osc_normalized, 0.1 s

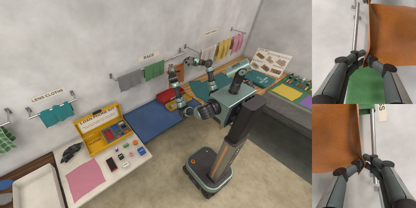R 684 -106 1272, 88 45 -12, 13 1 99, 0, tips 0 -6 147, 12 5 147, -12 5 148. L 677 86 1272, 83 -54 -11, -13 -1 -99, 0, tips 0 9 146, 12 -4 148, -12 -2 147. Base. Camera -389 951 2072, 61 -39 -69, -56 -83 -3

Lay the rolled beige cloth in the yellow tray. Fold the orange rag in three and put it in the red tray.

[0.018, 0.004, -0.107, -0.003, 0.036, 0.000, 1.00, 0.000, 0.000, 0.000, 0.000, 0.000, 0.000, 0.000, 0.000, 0.000, 0.019, 0.007, -0.107, -0.004, 0.037, 0.000, 1.00, 0.000, 0.000, 0.000, 0.000, 0.000, 0.000, 0.000, 0.000, 0.000, 0.000, 0.000, 0.000]
